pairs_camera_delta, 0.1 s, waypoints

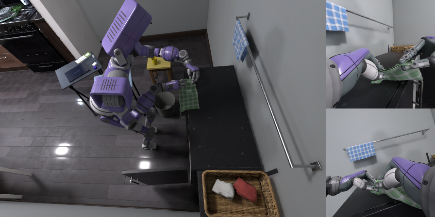R 150 -201 1117, 79 -33 52, 58 12 -80, 0, tips 14 37 126, 19 50 125, 3 48 126, -13 47 122. L 221 -202 1151, 5 97 24, -61 -16 78, 0, tips 15 -37 126, 22 -52 126, 4 -50 126, -13 -47 122. Base. Camera 1750, -15 -52 -84

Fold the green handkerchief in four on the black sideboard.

R: position x=-1 y=+2 z=-2 rotation rx=+1.4 ry=-2.3 rz=+0.3 grip=+1 thumb thumb_x=+4 thumb_y=+27 thumb_z=-11 index index_x=+1 index_y=-15 index_z=-6 middle middle_x=+1 middle_y=-7 middle_z=-4 ring ring_x=+0 ring_y=+0 ring_z=+0 | L: position x=+1 y=+1 z=-8 rotation rx=+5.5 ry=+10.3 rz=+1.3 thumb thumb_x=+1 thumb_y=-14 thumb_z=-4 index index_x=-1 index_y=+9 index_z=-3 middle middle_x=+0 middle_y=+5 middle_z=-3 ring ring_x=+0 ring_y=-1 ring_z=+0 | base forward=+0 left=+0 turn_left=+0.0
